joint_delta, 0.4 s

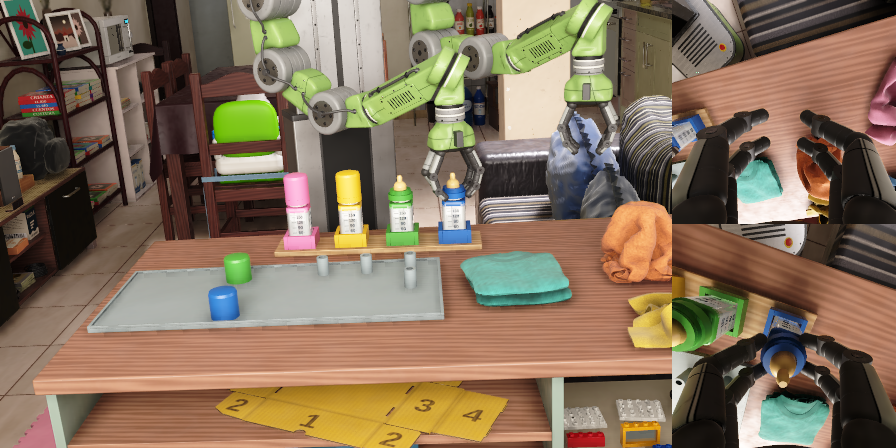R joints -35 6 40 69 117 151 67, 454 68 115, 0 0 -100, 8 100 0, 34, tips 19 -26 146, 18 25 146, -18 25 146, -18 -26 146. L joints 16 3 73 36 60 -148 -84, 539 331 189, -1 0 -100, 62 79 0, 34, tips 18 25 146, 18 -25 146, -18 -24 146, -18 24 146. Torso joints 727. Base. Camera 2003 -631 594, -92 26 -30, 30 95 -8

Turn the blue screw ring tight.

R501494523491485518478508t500494500i500507500m500506500r500494500 Lt500500500i500499500m500499500r500500500 B500500500
